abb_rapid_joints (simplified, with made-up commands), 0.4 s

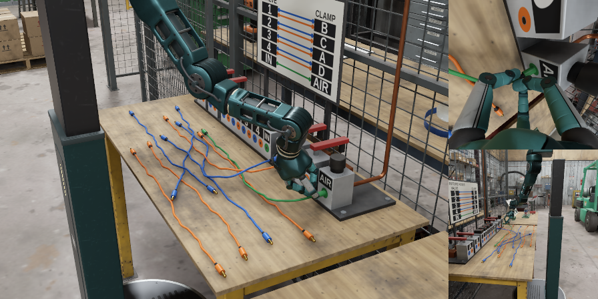R joints 57 33 49 14 -99 -19, 420 -363 882, 54 -8 -83, 58 -69 44, 11, tips 0 -14 152, -10 -6 133, -13 7 152. Torso joints 811. Base. Camera -299 -1374 1605, 37 82 -44, 91 -42 -2
MoveAbsJ [57.0,32.7,49.4,14.4,-99.4,-18.8], v10, fine, tool0;
g_MoveTo 10.7;
Set_thumb [0.0,-14.5,152.3];
Set_index [-10.2,-5.9,133.3];
Set_middle [-12.8,7.4,152.5];
Set_torso [811.0];
Set_base [0.0,0.0,0.0];

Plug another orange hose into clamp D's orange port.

MoveAbsJ [58.5,28.8,59.9,15.6,-105.4,-14.7], v150, fine, tool0;
g_MoveTo 10.2;
Set_thumb [0.0,-14.2,151.9];
Set_index [-9.1,-5.0,134.2];
Set_middle [-12.7,7.5,152.5];
